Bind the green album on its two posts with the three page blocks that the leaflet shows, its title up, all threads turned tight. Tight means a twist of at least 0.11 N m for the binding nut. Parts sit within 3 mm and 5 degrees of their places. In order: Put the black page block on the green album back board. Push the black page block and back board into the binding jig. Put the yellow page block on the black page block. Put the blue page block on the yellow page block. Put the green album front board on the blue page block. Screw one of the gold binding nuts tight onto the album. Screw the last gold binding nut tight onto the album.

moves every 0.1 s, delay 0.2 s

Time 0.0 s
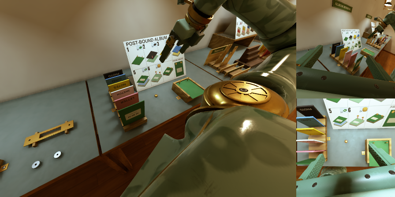C547 R523543348472590534576499565110e602526319 L423530259536507593593502464110e403585166 E448547

hold
L500499500499500501500
L499498500497500501500
L498498501494500502500
L497497502491499504500
L496495502488499505500
L495495502485500506500
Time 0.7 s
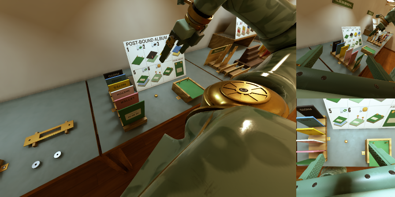C547 R523543348472590534576499565110e602526319 L422529260536514592593502464110e401581167 E448547

L495495502484500506500
L495494502485499506500
L495494502486499506500
L495494501487499506500
L496495500490499504500
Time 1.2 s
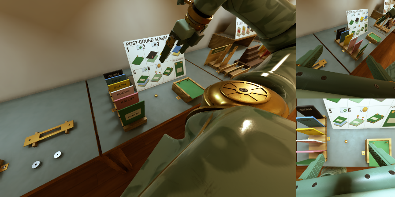C547 R523543348473590534576499565110e602526319 L419527261532542585593502465110e390561170 E448547

L497497500493500503500
L499498500495500502500
hold
hold
L500500500
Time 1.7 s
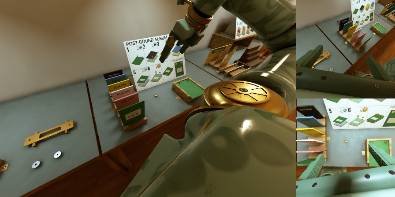C547 R523543348472590534576499565110e602526319 L417525262528557577594502465110e387548173 E448547

hold
R501497499e502495497 L501497500
R501491499e505482491 L502491499e502489494
R501484499e506471489 L502484498501500501500e503479489
R502478498e506466489 L501478498e504473489
R501474498e504465491 L501474499e504470493
R500478500e503470494 L500477500e504474494
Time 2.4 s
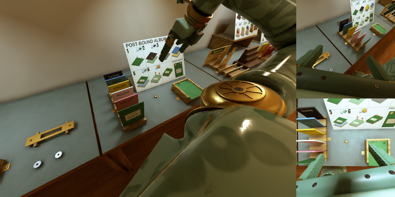C547 R522542349472590534576499565110e603522317 L417524262528556578594503465110e387546172 E448547

R500482500e503476496 L500482500e504479494
R500482500e503476496 L500483500e504480495
R500481500e503476496 L500482499e504480496
R500483500e503477497 L500482499e504480496
R500482500e503477497 L500482500e504479496
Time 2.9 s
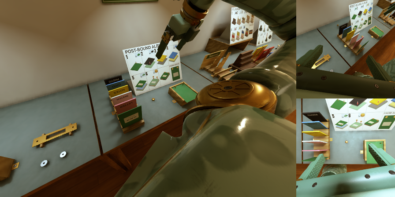C547 R519541351472590534576499565110e601516316 L414523265527556578594503465110e386542172 E448547

R500482500e502476497 L500483500e504480496
R500483500e502476497 L500483500e504480496
R500482500e502475497 L500482500e504479496
R500480500e502473496 L500480500e504477496
R500481500e501471495 L499481500e504477496
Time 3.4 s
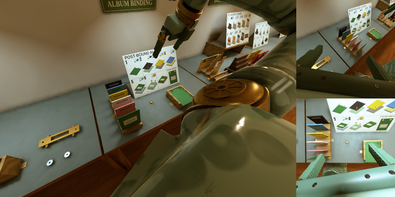C547 R516541353473590534576499565110e599511317 L411523266528556578594503465110e385540171 E448547

R499485500e501472495 L499485500500500499500e504480495
R499491500e501478496 L499492500e503487495
Re501489497 L499498500e501494497
R500500500
hold
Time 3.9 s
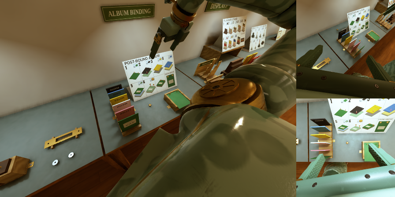C547 R513544356473590534576499565110e597508317 L408525269528556578594502465110e384541171 E448547

hold
L501499500
B500499498
B499494491
B499488481
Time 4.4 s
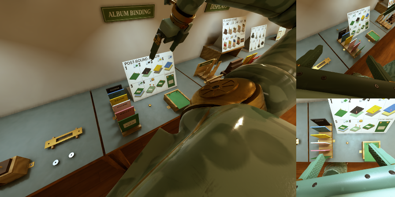C547 R513544356472590534576499565110e597508316 L408526269528556578594502465110e385541171 E448547

B498482471
B497477462
B495471453
B495467445
B494462438
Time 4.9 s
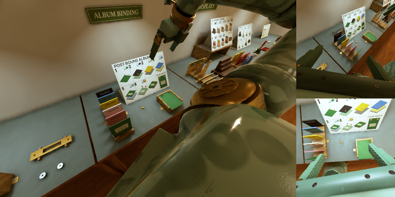C547 R513544356473590534576499565110e597508316 L408526269528556578594502465110e385541171 E448547

B493459433
B492456428
B492454424
B492452421
B491451420
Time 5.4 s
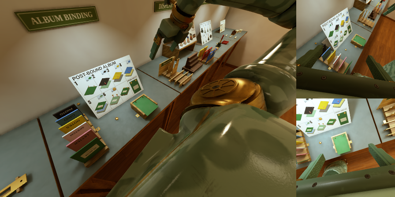C547 R513544356472590534576499565110e597508316 L408526269528556578594502465110e385541171 E448547

B491451421
B492453422
B492455425
B492457429
B493460435
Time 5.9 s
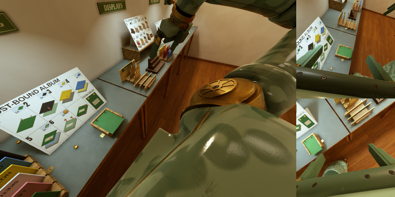C548 R513544356472590534576499565110e597508316 L408526269528556578594502465110e384541170 E448547

B495464441
B496468448
B496473456
B497479466
B498485475
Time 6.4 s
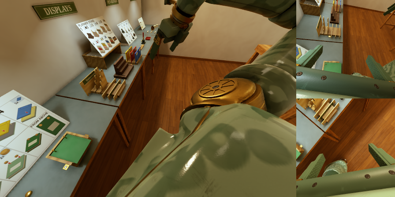C548 R513544356472590534576499565110e597508316 L408526269528556578594502465110e384541171 E448547

B499491485
hold
hold
hold
hold
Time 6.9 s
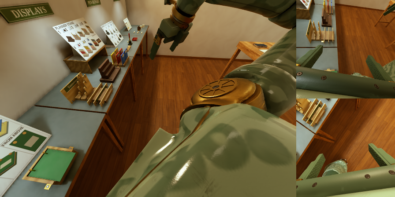C548 R513544356472590534576499565110e597508316 L408526269528556578594502465110e384541171 E448547

hold
hold
hold
hold
E508500
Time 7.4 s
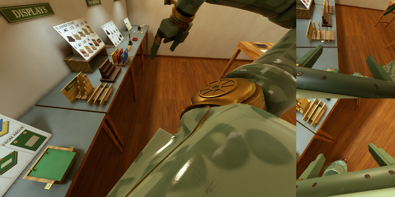C547 R513544356472590534576499565110e597508316 L408526269528556578594502465110e384541171 E448547

E528500
E558501
E591502
E619502
E640502
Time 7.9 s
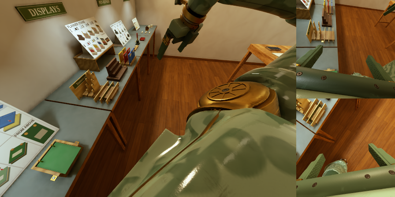C548 R526544354476590537582499557110e605508306 L413526278536556575590502456110e379541183 E454547

E651502
E653503
E643503
E625502
E597501
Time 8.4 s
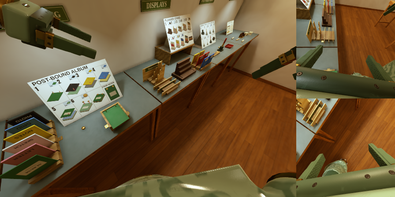C548 R603544304506590543599499488110e631508216 L469526323576556532537502407110e380540275 E496548

E563501
hold
hold
hold
hold
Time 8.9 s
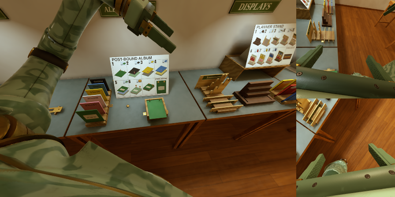C549 R627543247526590535582499443110e610508156 L517525327582556492489502401110e416540326 E524549

hold
hold
L500498499
L499493498498501498500
L498485497495503497488
L497478495493505495500
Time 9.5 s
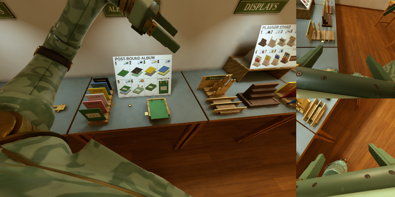C549 R628543243527590535580499441110e608508153 L520525326582556490486502401110e419540328 E526549

L496472493491507493477
L493468491489508492500
L491467489488510492488
L489468489487511492500
L488469490487511491488
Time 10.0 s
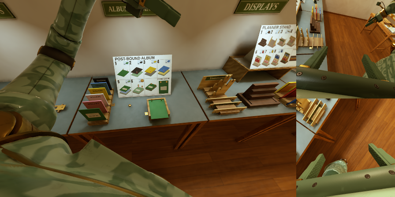C549 R628543243527590535580499441110e608508153 L518513324586545474476490403087e421540329 E526549

L486471490487512491500
L484473490488512492488
L482476491488513493500
L481477493488513493489
L480478495488513492500
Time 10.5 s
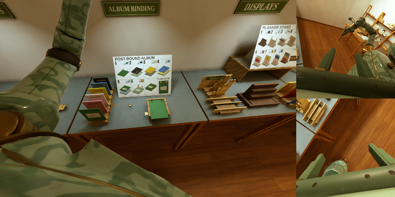C549 R628543243527590535580499441110e608508153 L510495317581520446452472417051e426542330 E526549

L479480496489513492488
L477482497489514493500
L476483498489514493500
L476485500489514493500
L475487501489514493500
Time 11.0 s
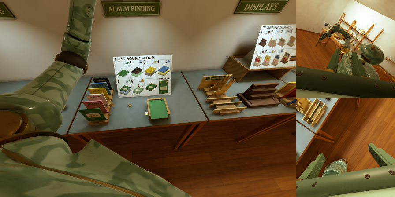C549 R628543243527590535580499441110e608508153 L498484315566496425429464439028e430546330 E526549

L474488503490515493500
L473490505490515493500
L472491507490515493500
L472493508490515493500
L472495510491515493500
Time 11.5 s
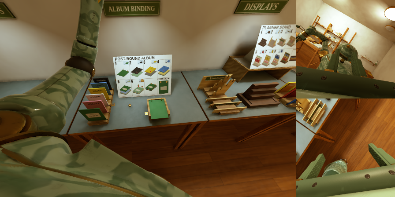C549 R628543243527590535580499441110e608508153 L484478317542472414412466468028e435551331 E526549

L471497511491515494500
L471499513492516493500
L471501515492516493500
L471503516492516493500
L471505518492516492500
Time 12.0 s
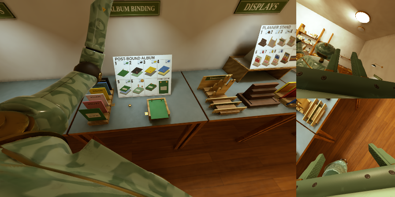C549 R628543243527590535580499441110e608508153 L470476322515455412404474496028e440556330 E526549

L471507519492516492500
L471510520493516492500
L471512522494516492500
L472514523494516492500
L473517524494516491500
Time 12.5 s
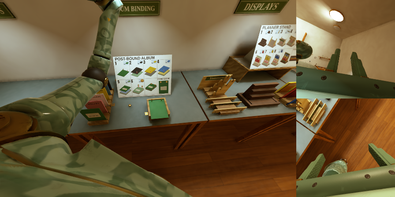C549 R628543243527590535580499441110e608508153 L452480334480442421405491531028e445561329 E526549

L474519525495516491500
L475521525496516491500
L476524526496516490500
L476527527496516489500
L477529527497516489500
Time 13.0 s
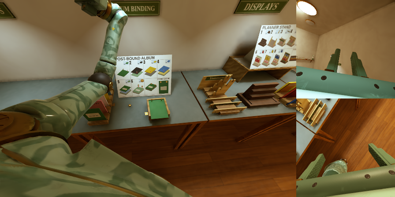C549 R628543243527590535580499441110e608508153 L437490347449441438419510557028e449566327 E526549

L478531527498515489500
L479534527498515488500
L481536526499515487500
L482538526499514487500
L483540526500513487500
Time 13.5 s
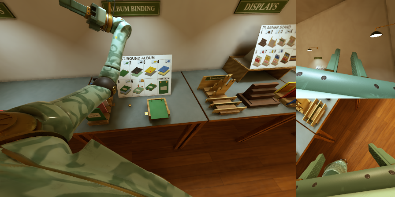C549 R628543243527590535580499441110e608508153 L425507362422452459442528577028e453570325 E526549

L484542525501513486500
L486544523502512485500e498505498
L488545522502511484500e496504498
L489546520503510484500
L491546519504509483500
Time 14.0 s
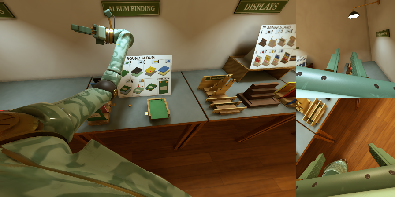C549 R628543243527590535580499441110e608508153 L417527375407472477468537587028e453573323 E526549

L492546517504508483500
L494546516505507483500
L495546513505505482500
L495545511506504482500
L496542510506502482500
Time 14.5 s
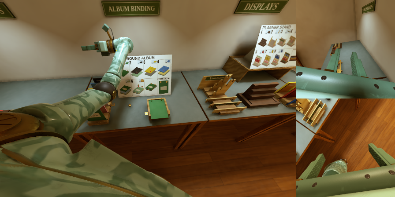C549 R628543243527590535580499441110e608508153 L412553385400503492494536593028e452574322 E526549

L497540509506500482500
L498538507507499482500
L499536505507498482500e491498501
L500533504507497482500
L500530503507495483500
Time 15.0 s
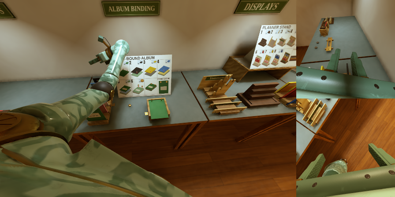C549 R628543243527590535580499441110e608508153 L410578391408539498507523597028e450574323 E526549

L500527502507494483500
L501524502507493483500
L501521501507492484500
L501518501506492486500
L500513501505493488500
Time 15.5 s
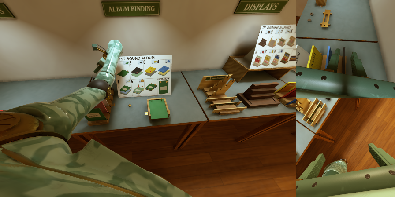C549 R628543243527590535580499441110e608508153 L410594392425566496501508600028e446572324 E526549

L501510500504494490500
L501507500503495492500
L500505500502496494500
L500502500501497497500
hold
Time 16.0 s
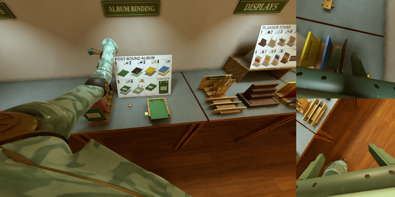C549 R628543243527590535580499441110e608508153 L410600393440580493490501599028e444570325 E526549

hold
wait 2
L497504499
L495508499
L494513499
L493516499501501500500
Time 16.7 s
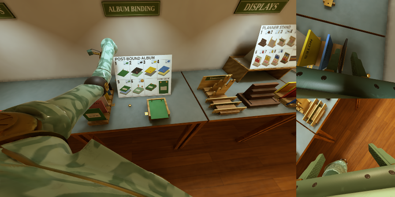C549 R628543243527590535580499441110e608508153 L410602393441581493488500599028e444569325 E526549

L492516498
L493514498
L495510499500500501500
L497507499
L498503499
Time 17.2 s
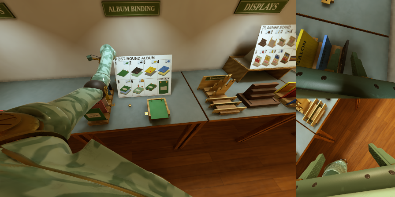C549 R628543243527590535580499441110e608508153 L406609392441581494489500599028e442573324 E526549

hold
hold
L500499500500500500472
hold
hold
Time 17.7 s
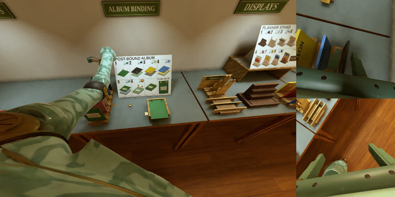C549 R628543243527590535580499441110e608508153 L405611392441580494489500599028e442573323 E526549

L500500500
L500499500
L500492500
L500484500
L501477501501501501500e497497502
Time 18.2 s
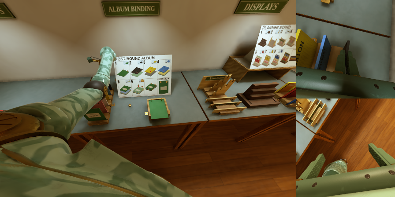C549 R628543243527590535580499441110e608508153 L406611392441580494489500599005e442573323 E526549

L504471503502502503500e499497502
L510463506504504506500
L517459507505506509500
L523459503504508513500
L526463499503510515500
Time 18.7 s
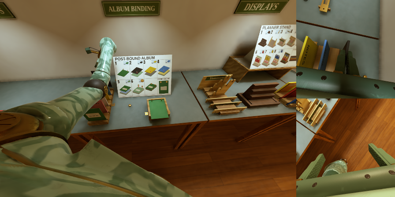C549 R628543243527590534580499441110e608508153 L409595394436577500494495600006e443572324 E526549

L527470495501510516500
L527475492500510516500
L527480491500510515500
L527484489499510515500
L526488488499511516500
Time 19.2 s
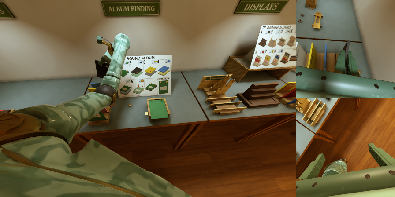C549 R628543243527590534580499441110e608508153 L423578392419556516515493599006e452578321 E526549

L526490488498511516500
L526492487498510515500
L526494486498511514500e503518483
L526496486497511515500
L525496486497511515500
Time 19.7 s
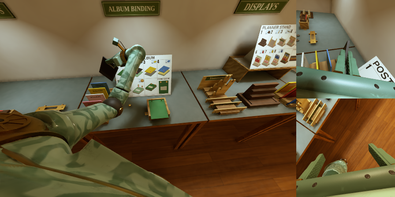C549 R628543243527590534580499441110e608508153 L438572386411532533535503594005e459588312 E526549

L525498486497511514500
L526499486497511514500
L526501486497511514500
L525501486497512515500
L525502485497512515500
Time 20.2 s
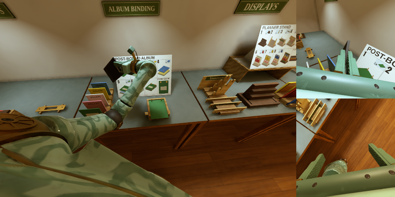C549 R628543243527590534580499441110e608508153 L453571378414511550552520583005e459597302 E526549

L525503485497512514500
L525504485497512513500e488510487
L525505485497511514500
L525506485497512514500
L524506485497512514500
